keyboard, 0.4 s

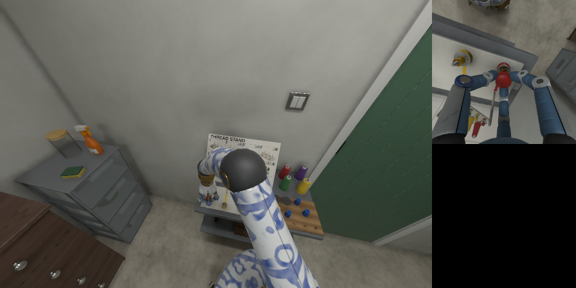R -41 723 403, 0 100 0, -92 0 40, 22, tips 0 -21 146, 15 11 146, -16 8 147. Base. Camera 784, 0 65 76, 100 0 0

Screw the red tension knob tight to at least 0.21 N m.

> d1 w1 e46 x15
